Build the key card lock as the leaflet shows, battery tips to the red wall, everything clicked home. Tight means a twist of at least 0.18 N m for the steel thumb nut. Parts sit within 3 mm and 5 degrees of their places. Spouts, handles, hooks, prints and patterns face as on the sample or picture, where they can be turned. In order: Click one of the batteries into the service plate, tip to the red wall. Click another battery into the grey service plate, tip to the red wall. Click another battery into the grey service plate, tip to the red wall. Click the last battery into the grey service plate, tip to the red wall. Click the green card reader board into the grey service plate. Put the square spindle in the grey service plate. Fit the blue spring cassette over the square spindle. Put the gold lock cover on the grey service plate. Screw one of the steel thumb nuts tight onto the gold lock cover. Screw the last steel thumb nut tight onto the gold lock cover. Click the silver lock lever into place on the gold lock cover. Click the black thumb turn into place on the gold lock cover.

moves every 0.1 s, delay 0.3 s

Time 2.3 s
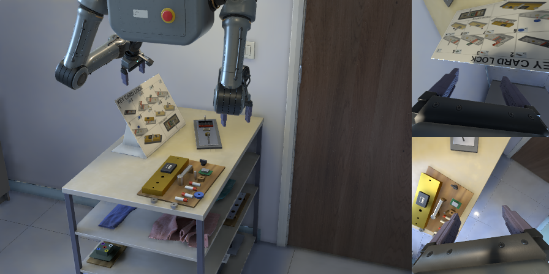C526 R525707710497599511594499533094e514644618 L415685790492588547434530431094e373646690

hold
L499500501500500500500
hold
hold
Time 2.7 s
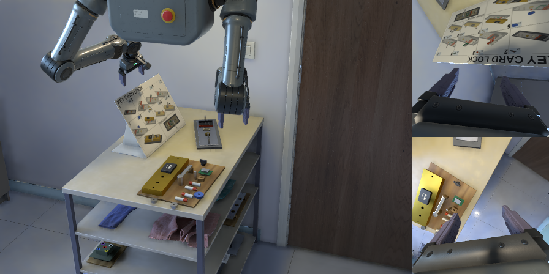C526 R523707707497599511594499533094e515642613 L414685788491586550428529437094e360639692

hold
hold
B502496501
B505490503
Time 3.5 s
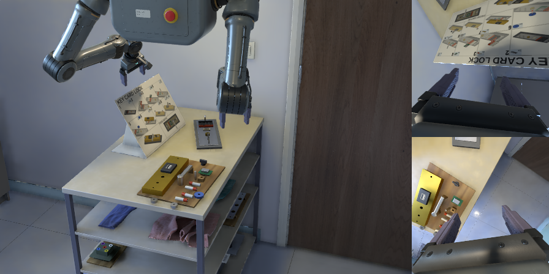C526 R526707707497599511594499534094e517642614 L416685788491587549429529436094e363639691

B521461511
B523456512
B525451514
B528448515
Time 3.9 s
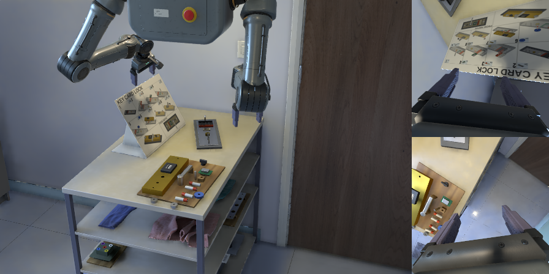C526 R540707711497599511593499536094e532642617 L428685789490587549430529434094e376639691

B530445515
B531442516
B532440517
B532439518
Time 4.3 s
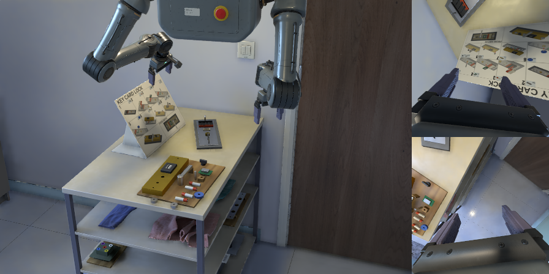C526 R563707718496599511592499540094e558642624 L448685791488587549433529431094e399639691

B533438518
B533438517
B533439517
B532440517
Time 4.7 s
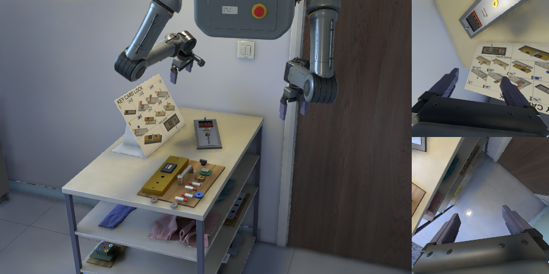C526 R590707728496599511589499545094e589642634 L471685795485587548437529428094e428639692

B531442517
B530444516
B528448515
B526452514
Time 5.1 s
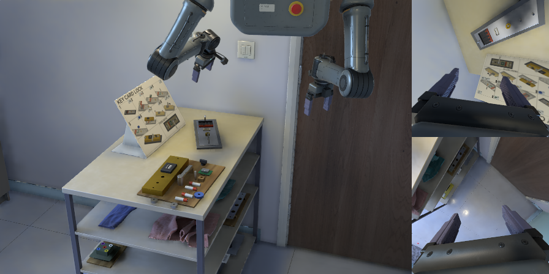C526 R620707741495599510587499550094e629642648 L498685801482587547441529424094e464639696

B524455512
B521460511
B518465510
R498500499 B515471508
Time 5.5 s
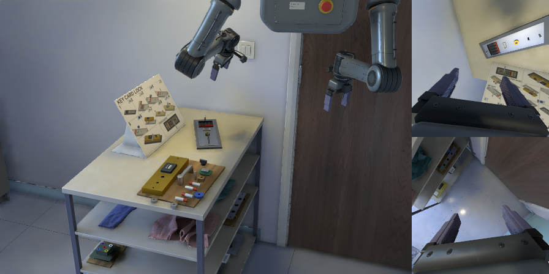C526 R639707751495599510584499554094e649642657 L514685806480587546444529422094e482639699

B512477506
B509483505
B506489504
hold
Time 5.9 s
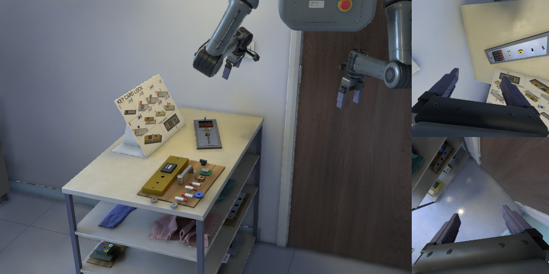C526 R653707758494599510583499556094e667642665 L527685810479587546447529421094e499639703

hold
hold
hold
hold
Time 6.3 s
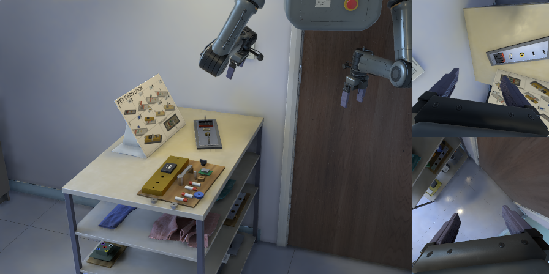C526 R656707761494599510582499557094e673642668 L530685811479587545447529420094e504639704

R500501500 L500501500
R500506500e500506500 L500506500e500506500
R500513500e501514500 L500513500e500514500
R500519500e499519500 L500520500e500519500
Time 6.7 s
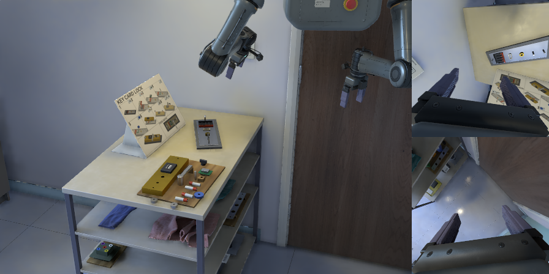C526 R656707760494599510582499557094e672642668 L530685810479587545447529420094e504639704

R500524500e494520499 L500524500e495518502
R500526500e493520499 L500525500e494517502
R499522500e497520500 L499522500e498519501
R500519500e501520500 L500520500e501520499
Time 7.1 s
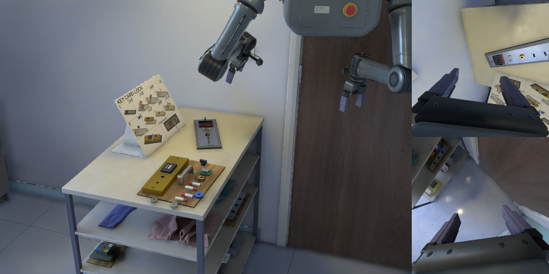C526 R656713760494599510582499557094e672647668 L530692810479587545447529420094e503644704

R500519500e502520500 L501519500e501520499
R500519500e501520500 L500518500e501520500
R500519500e500520500 L500519500e500520500
R500519500e501520500 L500519500e501520499
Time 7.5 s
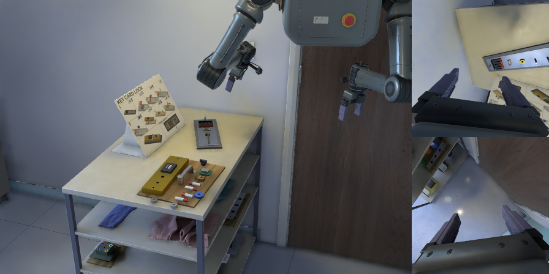C526 R656724760494599510582499557094e670656668 L530702811479587545447529420094e502652704

R500519500e501520500 L500520499e501520499
R500518500e502520500 L500518500e501521500
R500514500e508520500 L500513500e506524498
R500507500e508513501 L500506500e506516498
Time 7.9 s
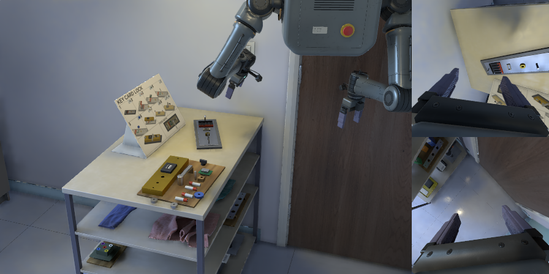C526 R656732760494599510582499557094e670665668 L530710810479587545447529420094e502661704

Le503505499
hold
R499501500 L499501501
hold
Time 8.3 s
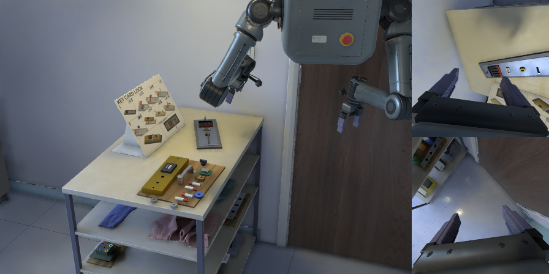C526 R656737760494599510582499557094e673673668 L530715810479587545447529420094e504670704

L500500500500500500460
L499501497499502501460
L498502492498504503460
L495503485497508505500
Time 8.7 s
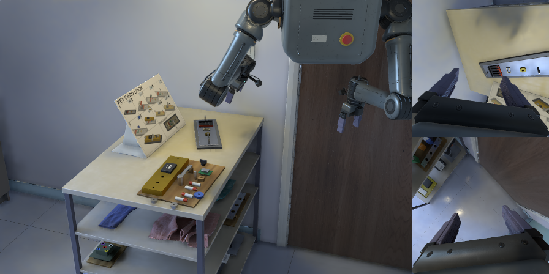C526 R656737760494599510582499557094e673672668 L530715811479587545447529420094e504670704

L491504478496512507460
L490505472495513508460
L490505472495514509472
L490506472494515509500
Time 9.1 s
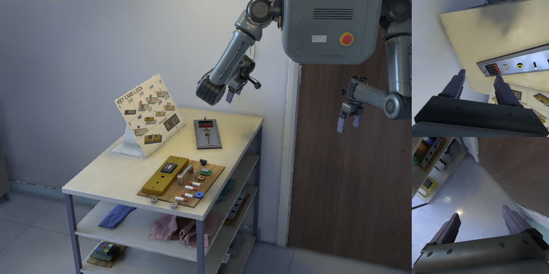C526 R656737761494599510582499557094e673672668 L528716806478587544439523424058e501667702

L490506472494515509500
L491506471494515508500
L490505472494515508500
L491506472493514508500
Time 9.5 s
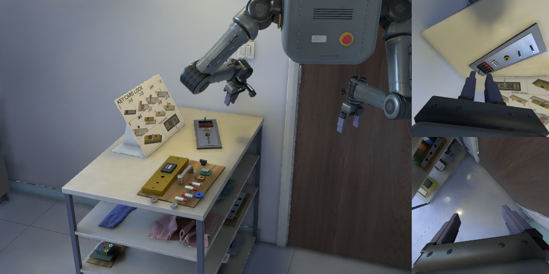C526 R656737760494599510582499557094e673672668 L523718793476587542421508439023e487654698

L491505472493514508500
L491506471494515508500
L489506472494515509500
L489505472493515509500
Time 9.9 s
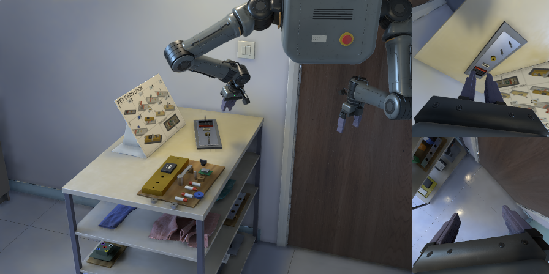C526 R656737760494599510582499557094e673672668 L519720781474588540409492458023e472635705

L491505470493515508500
L490505471494515508500
L489505472493514508500
L489505473493514508500
